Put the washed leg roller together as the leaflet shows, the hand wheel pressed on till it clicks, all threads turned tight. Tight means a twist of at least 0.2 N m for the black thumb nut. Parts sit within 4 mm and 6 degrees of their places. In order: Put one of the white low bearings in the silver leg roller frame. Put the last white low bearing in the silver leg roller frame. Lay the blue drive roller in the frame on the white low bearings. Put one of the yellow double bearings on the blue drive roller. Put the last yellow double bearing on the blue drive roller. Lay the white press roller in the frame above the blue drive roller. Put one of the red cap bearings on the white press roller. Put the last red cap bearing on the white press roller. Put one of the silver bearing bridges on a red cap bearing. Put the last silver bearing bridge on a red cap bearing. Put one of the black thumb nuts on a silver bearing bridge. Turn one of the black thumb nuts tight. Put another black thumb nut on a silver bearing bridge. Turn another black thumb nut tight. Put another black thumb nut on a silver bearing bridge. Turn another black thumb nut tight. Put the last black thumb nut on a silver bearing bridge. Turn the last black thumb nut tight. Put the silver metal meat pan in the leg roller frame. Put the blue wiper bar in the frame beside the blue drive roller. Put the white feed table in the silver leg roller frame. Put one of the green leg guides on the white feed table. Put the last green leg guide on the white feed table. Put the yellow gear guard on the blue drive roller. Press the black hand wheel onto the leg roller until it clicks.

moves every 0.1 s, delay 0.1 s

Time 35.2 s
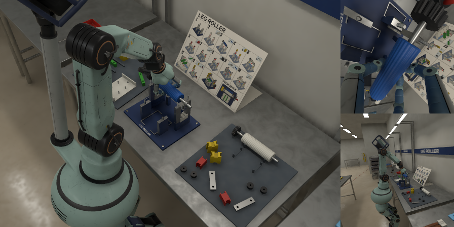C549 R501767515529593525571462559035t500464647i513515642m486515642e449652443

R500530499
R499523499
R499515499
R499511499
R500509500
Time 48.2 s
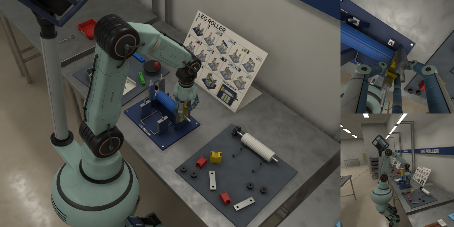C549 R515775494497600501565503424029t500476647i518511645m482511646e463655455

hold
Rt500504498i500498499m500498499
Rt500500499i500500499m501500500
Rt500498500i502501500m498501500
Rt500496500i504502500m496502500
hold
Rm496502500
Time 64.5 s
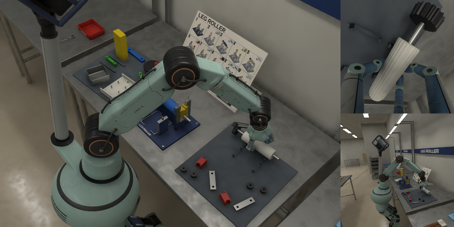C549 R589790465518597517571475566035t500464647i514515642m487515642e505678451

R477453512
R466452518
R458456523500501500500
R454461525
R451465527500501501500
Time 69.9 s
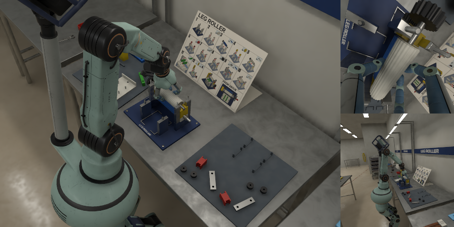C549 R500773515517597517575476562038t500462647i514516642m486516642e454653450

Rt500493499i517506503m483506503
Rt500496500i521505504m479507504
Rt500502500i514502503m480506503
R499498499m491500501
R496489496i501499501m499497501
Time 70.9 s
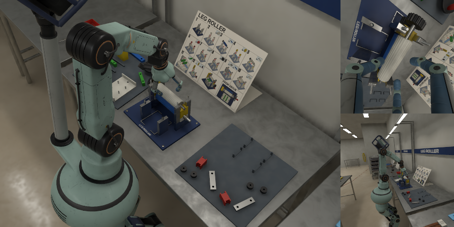C549 R500756511518597517578476558060t500462647i533519647m467519647e445651438

R532476471497524503500t500506500i495497500m505497500
R537490462497529504500t500503499i496498499m504498499
R539503454497530505500t500511497i487492496m514492496
R536513450497530505500t500505499i494496498m506496498
R532519449498529505500t500511497i487492495m513493495
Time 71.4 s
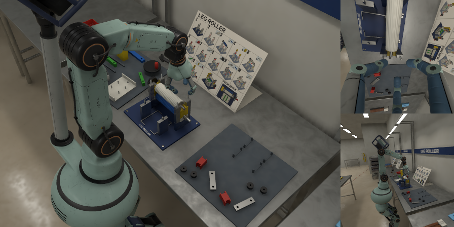C549 R518749491514599505598485516037t500472645i522513645m478513645e444651442

R528524448499529504500t500495502i506503502m494503502
R523529447499528504500t500494502
R519532447499527504500
R514536448500527504500
R510541450500526504500
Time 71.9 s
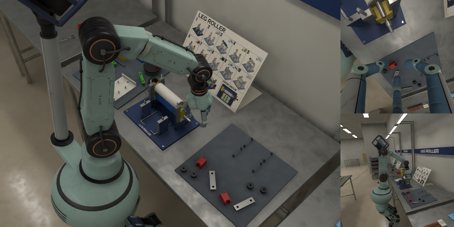C549 R530763463505600500593495464044t500470647i526515646m474515646e457653448

R506544456500523503500
R503544465500519502500
R501537478500512501500
R500527489500506501500
R500514496
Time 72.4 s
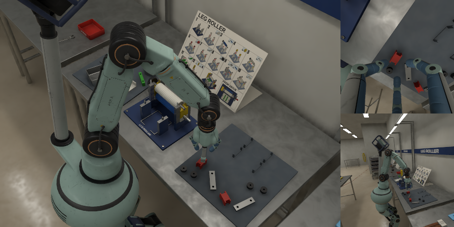C549 R532785444500600500576501435045t500469647i527515646m473515646e474658448

R499505499
hold
hold
R501508501
R501516501
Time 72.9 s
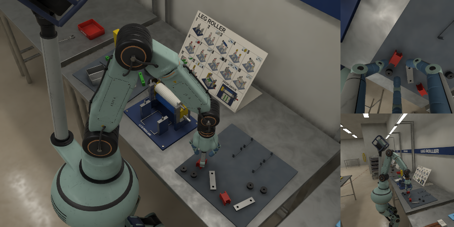C549 R532787444500600500576500434045t500469647i527515646m473515646e476658448

R500520501
R500520501
R500516500
R500511500
R500505500
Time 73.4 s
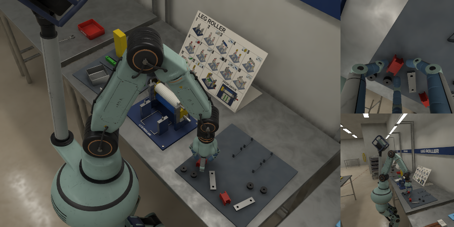C549 R532797444500600500576500435045t500469647i527515646m473515646e484662448

hold
hold
Rt500511500i491495500m509495500
Rt500503499i496498499m504498499
Rt500504500i497499500m503499500
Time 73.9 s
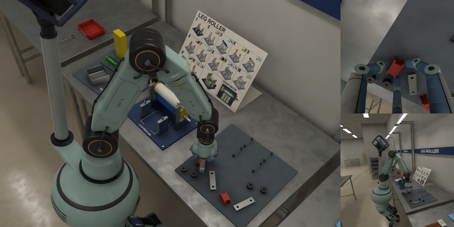C549 R532798444500600500576500434035t500475647i522513646m478513646e484662448

Rt500502500i499500500m501500500
Rt500506499i495497499m505497499
Rt500507498i493495498m507496498
Ri493495497
Rt500507497
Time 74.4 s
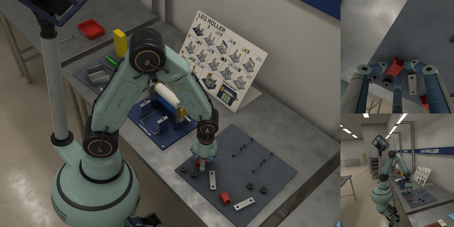C549 R532798444500600500576500434030t500476647i520513646m482512646e484662448

hold
Rt500506498i498496499m502496499
Ri497496499m503496498
R500496500
R500489501500498500500
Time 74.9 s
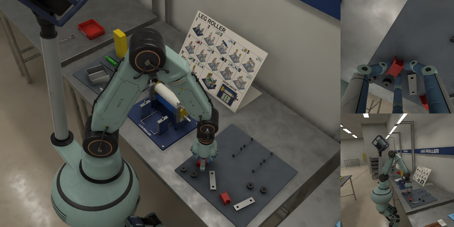C549 R532797444500600500576500434028t500476647i518512645m483512645e484662448

R500483505500492500500
R499481511500483500500
R498479516500475500500
R498478520500469500500
R497476523500465500500
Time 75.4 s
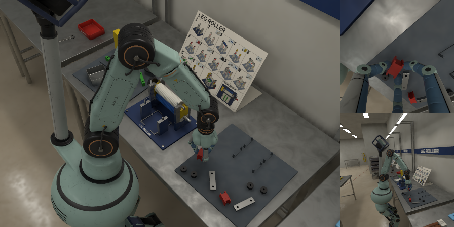C549 R532786451500600500594500466028t500476647i518512646m483512645e474658450

R496476523499463501500
R495476523500463501500
R495477524500464501500
R494478524500464500500
R493478523500464500500
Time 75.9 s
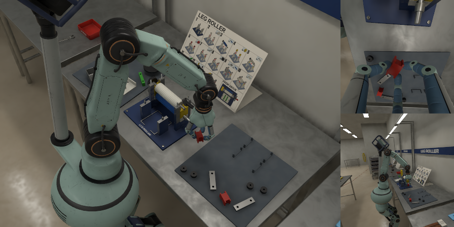C549 R529773464500600499593500536028t500476647i518512646m483512645e463654450

R492479523500464501500
R491479524500464501500
R491479524500464500500
R490480522500464500500
R489481521500464501500
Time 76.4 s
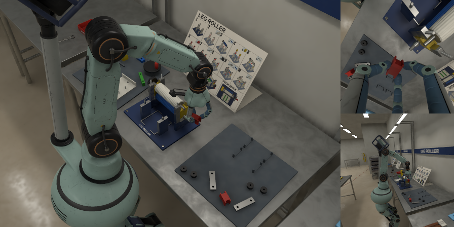C549 R524762477501600499549501587028t500476647i518512646m483512645e455653449

R489482522500463501500
R488483522500463500500
R487484521500464500500t500507498i497495498m502496499
R487486520500465500500
R487487520500463500500
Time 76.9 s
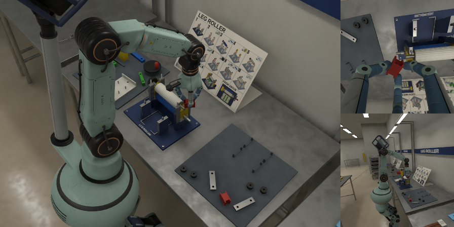C549 R517752489502600499481501598028t500476647i518512645m483512645e450652446

R487492518500466501500i497496498m503496498
R488498514500471501500
R492505510500478500500
R495511506500487500500
R498511503500495500500
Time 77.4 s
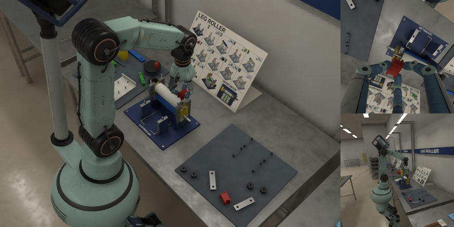C549 R512753496502600499437502578028t500476647i518512645m483512645e450652446

R499506501
R500502500501500500500
R500500500
hold
R500505500499500500500
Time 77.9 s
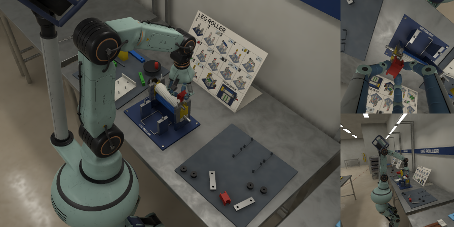C549 R512754496502600500436501577028t500476647i518512645m483512645e451652446

R500514501497500500500
R501519501497501500500
R501517501498501500500
R500514500
R500513500
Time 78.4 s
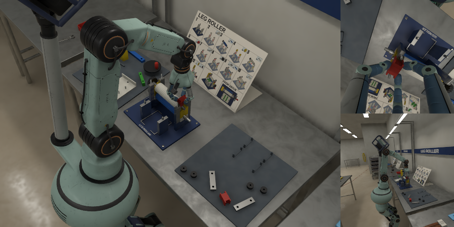C549 R512762496502600496437504578028t500476647i518512645m483512645e455653450

R500511500
hold
hold
hold
hold
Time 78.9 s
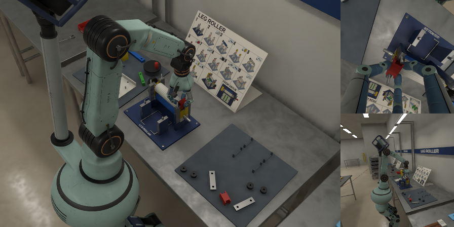C549 R512765496502600496437504578028t500476647i518512645m483512645e457653451

Rt500503499i498498500m501498500
Rt500501500i499500500m501500500
Rt500498500i502501500m498501500
Rt500496500i504502500m496502500
Rt500496500i504502500
Rt500497500i503501500m497501500
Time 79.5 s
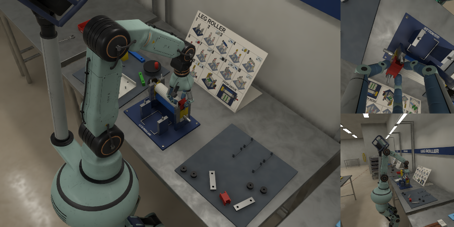C549 R512765496502600496437504578034t500473647i520514646m480514645e457653451

Ri503500500m497501500
Ri503500501m497500501
R500493500t500500499m497500501
R500481500
R504475496499503500500t500498499i503501500m497501500
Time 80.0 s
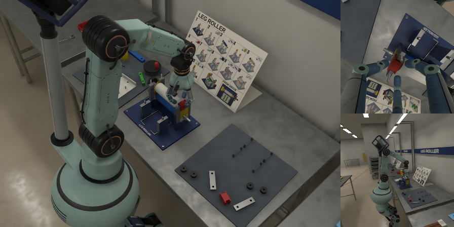C549 R512761496502600496437504578041t500471647i524514647m476514646e455653450

R511477488499509500500t500498500
R522483477500517499500m498501500
R532491464500526498500
R537499453500531498500
R538504449499532498500
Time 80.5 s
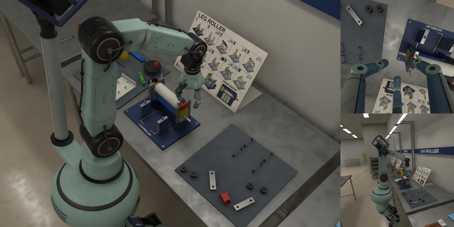C549 R525754481502600496470505595045t500469647i527515646m474515646e454652448

R536508446498532498500
R532512445498531498500
R529514443498532498500
R527515442498532498500
R524518440497533498500
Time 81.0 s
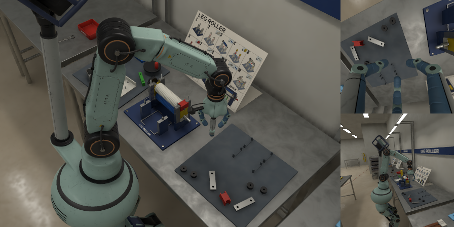C549 R542760450500600493529506595045t500469647i527515646m474515646e466655449

R521521440497533498500
R517523441497533498500
R514527441497534499500
R511531446497533499500
R508536450497532499500
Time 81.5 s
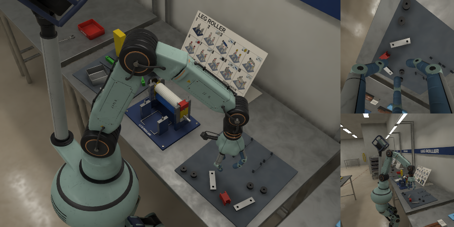C549 R550773418496599490581509559046t500469647i527515646m474515646e483661441

R505535463497524500500
R502531479498514500500
R501521492499506499500
R500509498
hold
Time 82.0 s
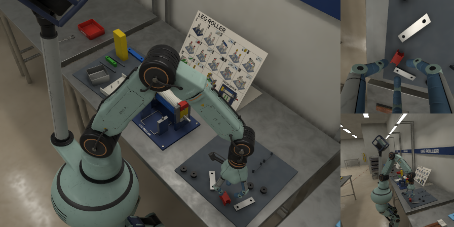C549 R552787407494599489593510537046t500469647i527515646m474515646e493667436

hold
R500509500
R500518500
R500521500
R500520500
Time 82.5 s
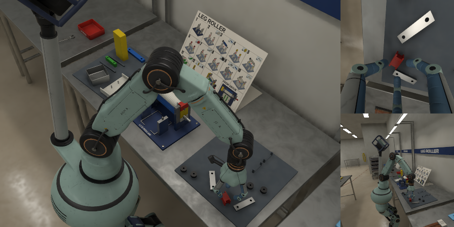C549 R552793407494599489593510537046t500469647i527515646m474515646e497669435

R500517501
R500512501
R500506500
hold
R500500500
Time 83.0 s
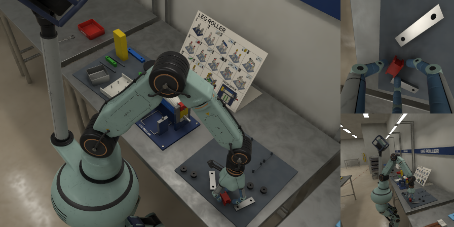C549 R552798407494599489593510537046t500469647i527515646m474515646e500672434

Rt500506500i495497500m505497500
Rt500502500i499499500m501499500
Rt500505498i494497498m506497498
Rt500505500i496498500m504498500
Rt500504501
Rt500498501i498499501
